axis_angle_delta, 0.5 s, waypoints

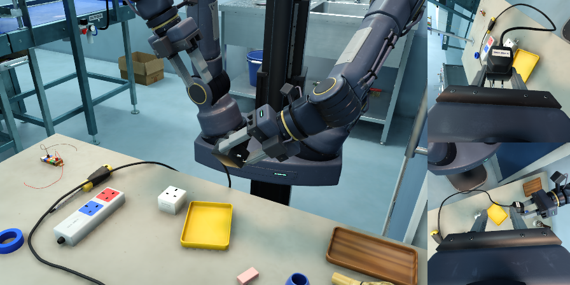R 386 -119 314, -10 46 -89, 40 83 39, 50. L 478 -9 197, 3 -80 -61, -36 56 -75, 49. Camera 1098 143 591, -83 -26 -50, -30 95 0

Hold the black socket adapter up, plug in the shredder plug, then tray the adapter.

right position: -0.2 -1.1 0.2; rotation: -0.70 0.68 0.21 0.4
left position: 0.3 -2.0 -4.9; rotation: 0.34 0.94 -0.03 21.1; gripper: 4.0
